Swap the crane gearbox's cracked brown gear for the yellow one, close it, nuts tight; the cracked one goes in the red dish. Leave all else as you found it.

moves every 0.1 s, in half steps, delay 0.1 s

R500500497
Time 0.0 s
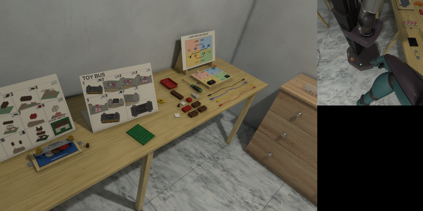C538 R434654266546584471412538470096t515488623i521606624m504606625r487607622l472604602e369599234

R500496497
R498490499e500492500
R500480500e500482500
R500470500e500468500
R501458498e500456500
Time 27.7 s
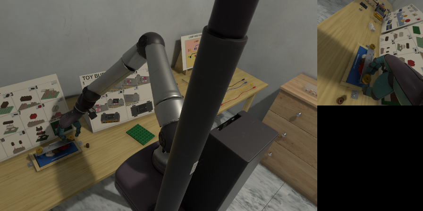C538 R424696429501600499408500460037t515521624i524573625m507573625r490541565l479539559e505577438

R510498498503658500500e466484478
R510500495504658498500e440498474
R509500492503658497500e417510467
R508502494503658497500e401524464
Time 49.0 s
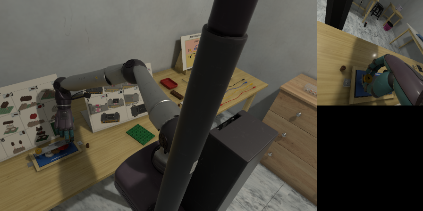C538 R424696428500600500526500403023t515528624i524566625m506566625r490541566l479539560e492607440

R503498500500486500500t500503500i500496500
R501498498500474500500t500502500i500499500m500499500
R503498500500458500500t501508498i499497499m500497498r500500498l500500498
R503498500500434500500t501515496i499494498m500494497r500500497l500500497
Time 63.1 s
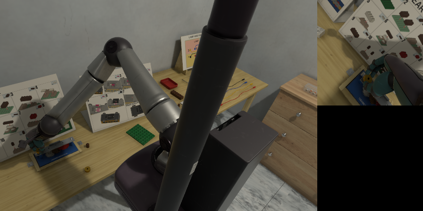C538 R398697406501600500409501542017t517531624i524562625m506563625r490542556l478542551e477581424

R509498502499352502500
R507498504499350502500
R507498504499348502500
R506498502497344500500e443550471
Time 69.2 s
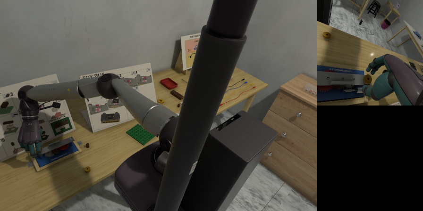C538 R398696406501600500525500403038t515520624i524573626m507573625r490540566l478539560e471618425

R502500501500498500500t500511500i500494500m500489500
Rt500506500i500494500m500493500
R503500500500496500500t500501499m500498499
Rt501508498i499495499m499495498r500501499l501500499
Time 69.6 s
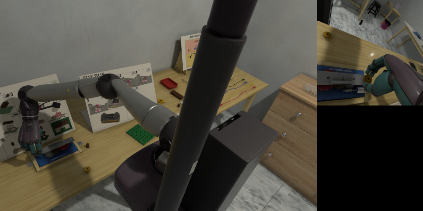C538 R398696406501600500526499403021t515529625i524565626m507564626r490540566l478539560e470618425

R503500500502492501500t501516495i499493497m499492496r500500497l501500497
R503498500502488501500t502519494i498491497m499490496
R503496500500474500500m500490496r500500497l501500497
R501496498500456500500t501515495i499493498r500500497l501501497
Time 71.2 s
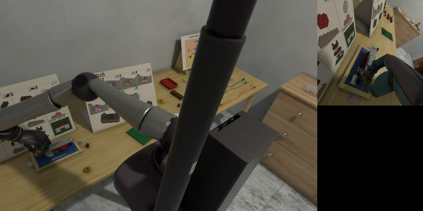C538 R398696406500600499576501565017t516530624i523561625m507563625r490542556l478541551e455606406

R507498495502340501500
R508498497500340500500
R508498497500340500500
R510498498500340500500
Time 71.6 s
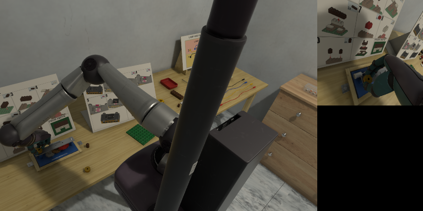C538 R398696406500600500502500600017t516530624i523561625m507563625r489543556l478541551e462592413

R510498498500340500500
R510498498500340500500
R511498499499342502500e579462553
R511498499499344502500t498519494e556460528
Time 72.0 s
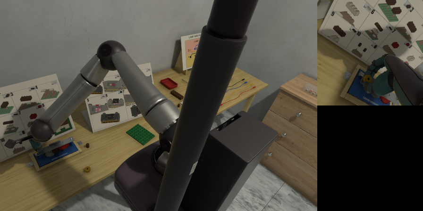C538 R398696406501600500427500568017t516530624i523561625m507563625r489543556l478541551e474583422

R511500502499348502500
R510498504499350502500
R509498502499350502500
R507496504499346502500
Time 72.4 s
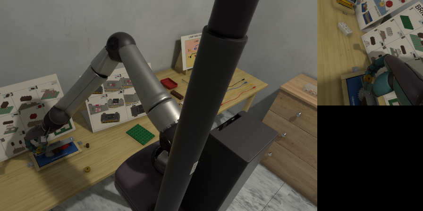C538 R398697406500600501400500494017t515530624i523561625m507563625r489543556l478541551e479575422

R507498504497344500500
R509498502498342499500
R509498502500342497500e433592473
R507496501500340497500e425608461
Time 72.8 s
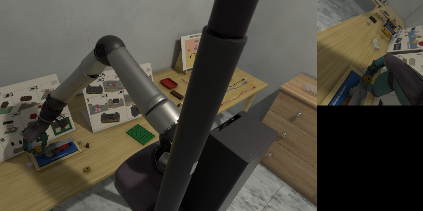C538 R397696406498600500436499423017t515530624i523561625m507563625r489543556l478541551e471579417

R507496501500340497500
R506496500500340497500
R507498501501342498500
R506498500501344498500t500518494i499494497m499491496
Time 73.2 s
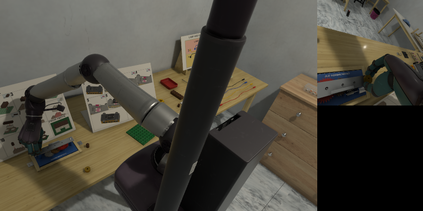C538 R397696406499600500515500401017t514530624i523561625m507563625r489543556l478541551e460595410

R506498500501376496500
R507498498501420496500
hold
R507498498
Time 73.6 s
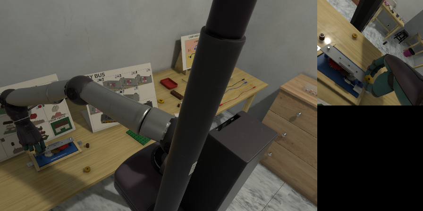C538 R397696406499600500575501434017t514530624i523561624m506563625r489543556l478541551e451608399

Rt500515496i500495499m500492497r500501500
Rt499512497i500496500m500493498
Rt499511497
R503498500500502500500t500505499i499499499m500497499
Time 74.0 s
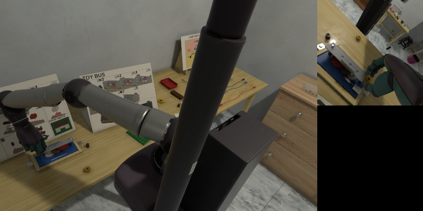C538 R398696406500600500579500439017t514530624i524561625m507563625r490543556l478541551e451609397

R503496500500504500500t501500500i499501499m500500499r500499500
R503496500500524500500t500498500i500503500m500503500
R504494498500550500500t500496500i500504500m500504500
R506494500500586500500t500492500i500510501m500509500r500499502l500499502
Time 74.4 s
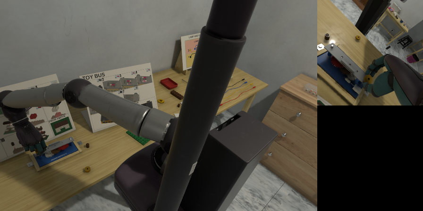C538 R398696406500600500578500437021t514528624i523563625m507565625r490542556l478541551e451609398

R506496500500618500500m500507500r500499504l501498505e547424571
R504496501500640500500t501496500l500499504
R506496502499652502500m500501500r500499506
R506496502497656500500l500500502
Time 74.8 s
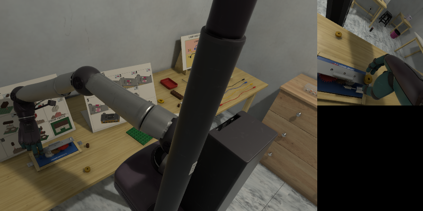C538 R398696406500600501536501407036t514521624i523572626m507573626r490541560l478540555e457600407

R506496502497658500500r500499505e575390547
R506496502497658500500r500500502
R506498502500660500500r500500502l501500502
R509498502500658500500
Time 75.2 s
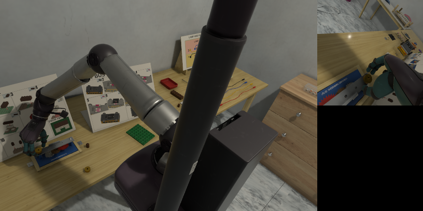C538 R398696406500600499456500410037t515521624i523572626m507573625r490540565l478540557e468583415

R509498502500656500500
R511500502501652498500l500500501
R511500499501648498500e546520554
R511498499503646497500e520536538
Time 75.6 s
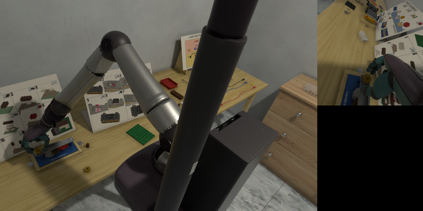C538 R398696406499600499404499472037t515521624i523572626m507573625r490540566l479540558e477574420

R508496497501648498500l500499501
R505496497501652498500
R502496494503656500500e427540452
R502498494503658500500
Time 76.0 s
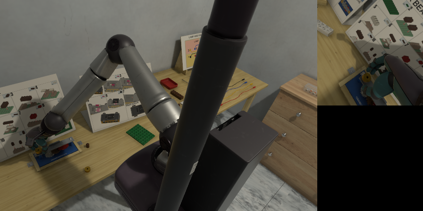C538 R398696406500600499412501548037t515521624i523572626m507573625r490540566l478539560e478579423

R502498494503658500500
R504498495501656498500
R504498495501656496500
R504498495500656497500
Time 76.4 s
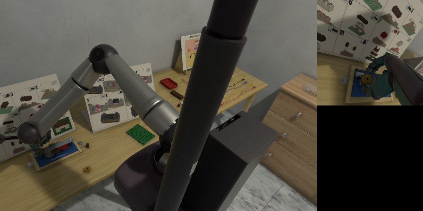C538 R398696406499600499477501597037t515521624i523572626m507573625r490540566l478539560e466587415

R504498495500658497500
R503498497500658497500
R503498497500658497500
R503500497500656497500
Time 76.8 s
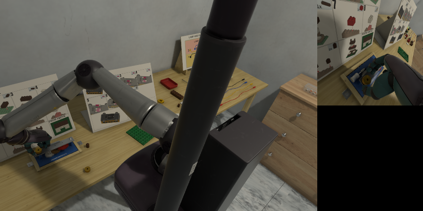C538 R398696406499600500557501582037t515521624i523572626m507573625r490540566l478539560e457598407

R504500498498656499500
R503498500498656499500
R504498501498656499500
R503496500498656499500
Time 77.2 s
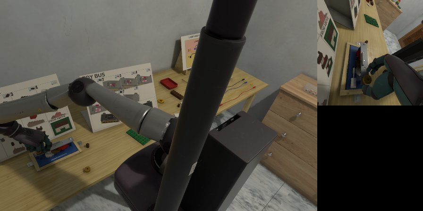C538 R398696406499600500599501513037t515521624i523572626m507573625r490540566l478539560e453612402

R503496500498656499500
R502496501498656499500
R503498503498656499500e592504626
R504500501497636500500
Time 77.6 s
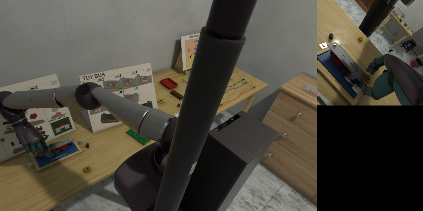C538 R398696406500600501576500436037t515521624i523572626m507573625r490540566l478539560e457618409

R503498500497592500500
R503496497499550502500
hold
hold
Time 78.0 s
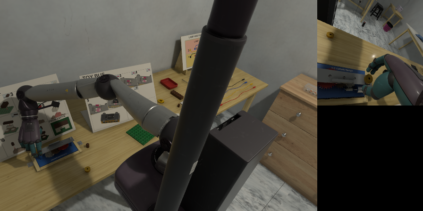C538 R398696406501600500528499404037t515521624i523572626m507573625r490540566l478539560e470618424

hold
hold
R503498500499498502500t500511500i500494500m500489500
hold
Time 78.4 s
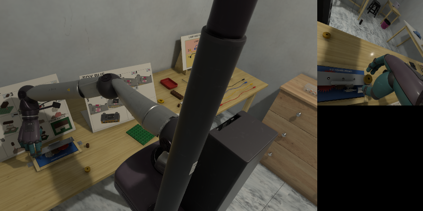C538 R398696406501600500525500403037t515521624i523572626m507573625r490540566l478539560e471618425

Rt500505500i500494500m500494500
R503498500500498500500t500503500i500494500m500499500
Rt500504498i500498499m499496498
R503500500500496500500t501512496i499496498m499492497r500500497l501501498
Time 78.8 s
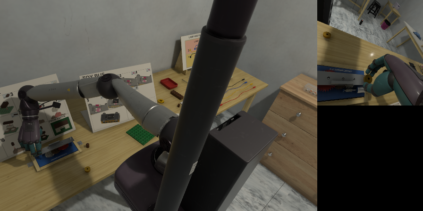C538 R398696406500600499526499403022t515529625i524565626m507565626r490540566l478539560e471618425

R503498500500492500500t502518494i499493497m499489496
R501498498502486501500t502518494m500489496r500500497l501501497
R501496498502474501500r500500497
R501496498502456501500t500514496i499495499m500491497r500500497l501500498
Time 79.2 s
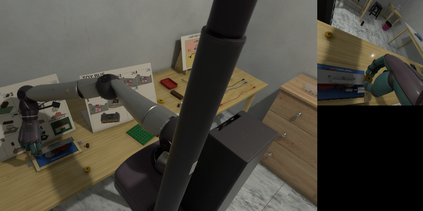C538 R398696406500600499529499404017t516531624i523563624m506564625r490540563l479540557e470618424

R501496498500422500500t499511497i499497499m500492497r500500497l500500498
R503496500500388500500r500500497l500500498
R504498498500362500500t498513496i500496499l500500498
R504498498500348500500t498515496i500495499m499491497r500501497l500501498
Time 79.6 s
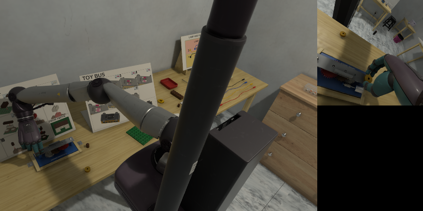C538 R398696406500600500559500419017t517531624i523563624m507564625r490540560l479540555e462619416

R506498500501342498500t499517494i500494498m499490496l500501498
R506498500501340498500t499518494i499494498l500501498
R506498500501340498500r500501499
R507498498501340498500i499496499l500501499
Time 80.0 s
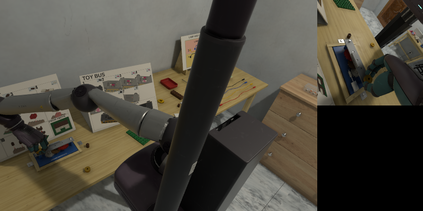C538 R398696406499600499599501487017t516530624i524561624m506563625r490541557l478541552e454617403

R507498498501340498500
R505498497503340500500r499501499
R507498495503340500500
R507498495500340500500
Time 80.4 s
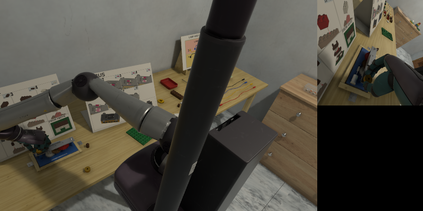C538 R397696406499600499576501565017t516531624i523562624m506563625r490542557l478542551e455606406

R507498495500340500500
R508498497500340500500
R508498497500340500500t498518494i499495498r500501500
R510498498500340500500
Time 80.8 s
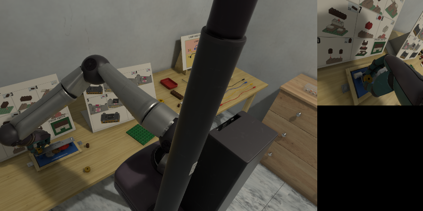C538 R397696406500600500502500600017t516531624i523562624m506563625r489542556l478542551e462592413

R510498498500340500500
R510498501500340500500
R510498501499342502500
R511498502499344502500
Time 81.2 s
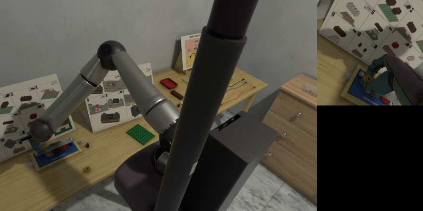C538 R397696406501600500427501568017t516531624i523562624m506563625r490543556l478542551e474583422

R511500502499348502500t497518494
R510498504500350503500
R507498504497350503500
R507496504499346502500
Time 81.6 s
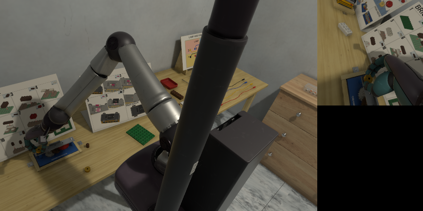C538 R398696406501600501400501494017t515531624i523562624m506564625r490543556l478542551e478575421

R506498502498342499500
R506498502498340499500e437574474
R507498501500340497500
R507498501500342497500
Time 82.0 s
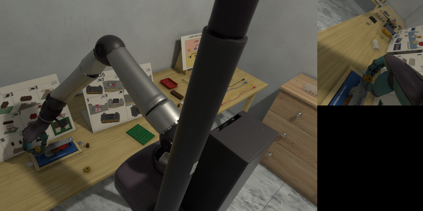C538 R397696406499600500436499423017t514531624i523562624m506563625r490543556l478542551e471579416

R506498500500342497500
R506498500500342497500
R504498498500340497500
R504498498500342497500
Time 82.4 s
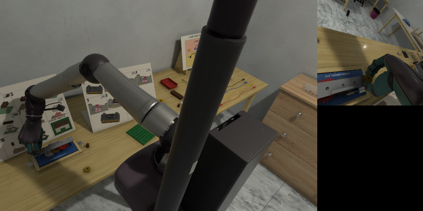C538 R397696406499600500514500401017t514531624i523562624m506563625r490543556l478542551e460595410

R505498497500374497500
R507498495500420497500
R507498495
hold
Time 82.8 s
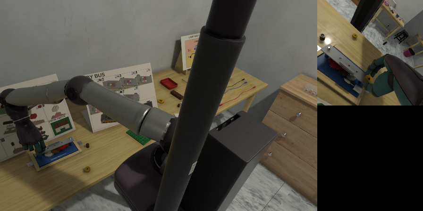C538 R397696406499600500576500434017t514531624i523562624m506564625r490543556l478542551e451608399

hold
hold
R504498498501502498500t499516495i500496499
R504498498501508498500t499507498i500498500m500496499
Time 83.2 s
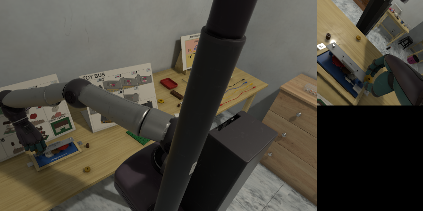C538 R398696406500600499579500439017t514531624i523562624m506564625r490543556l478542551e451609397

R504496498500532500500t500499500i500501500m500501500
R504496498500562500500t500498500i500503500m500503500
R504496498500598500500t500496500i500505500m500504500
R506498500500626500500t500492500i500509501m500509500r500499502l500499501e549418572
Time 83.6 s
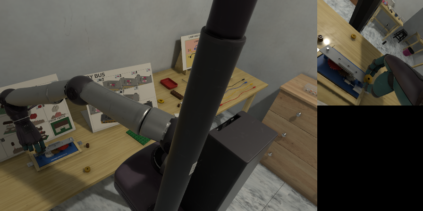C538 R398696406500600500567500426022t514528624i523564624m506566626r490543556l478542551e452608400

R506496502500644500500t501492500i500507501m500507500r500500504l501498505
R506496502497654500500t501495501m500504500r500499504l500499503
R507496504497658500500t501498500r501497504l501499505
R507496504497658500500i500501500r500497504l501499504e574392543
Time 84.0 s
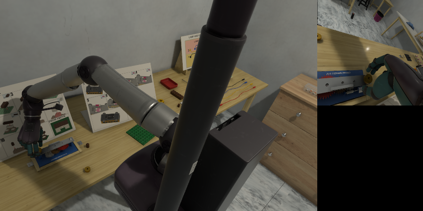C538 R398696406500600500500500400037t515521625i523572625m506573626r490542560l478540555e460594410

R507496504500658500500r500499505
R509498502500658500500l500500502
R509498502500656500500l500500501
R509498502500654500500
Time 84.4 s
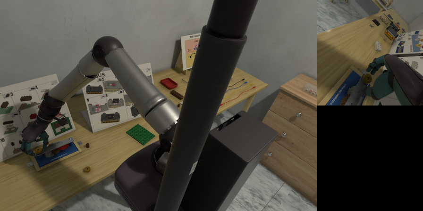C538 R397696406500600499426499433037t515520624i523572625m506573626r490540565l479539559e470578416

R511500502501650498500
R513498501501648498500e542528555
R511498499500648497500e512542535
R505494497501650498500e474540499
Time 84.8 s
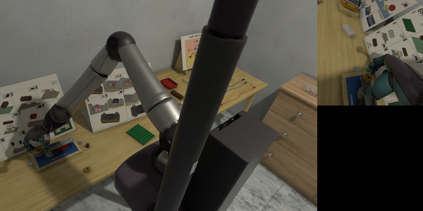C538 R398696406500600499400500506037t515520624i523572625m506573626r490540566l479539559e479576423

R504496495503654500500
R504498495503656500500
R504498495503658500500
R504498495501658498500e416560435
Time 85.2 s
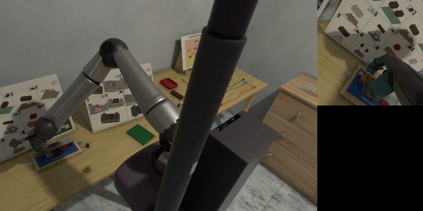C538 R398696406500600499436501577037t515520624i523572625m506573626r490540566l479539559e474581421

R504498495501658498500
R504498495501656496500
R503498497501656496500
R503498497500656497500
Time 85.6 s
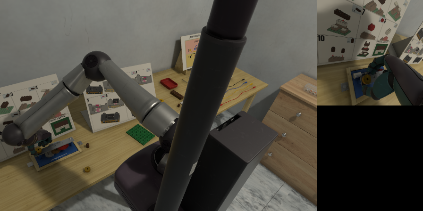C538 R398696406499600499514501599037t515520624i523572625m506573626r490540566l479539559e462590412

R503498497500658497500
R503498497500658497500
R501498498498656499500
R503500500498656499500
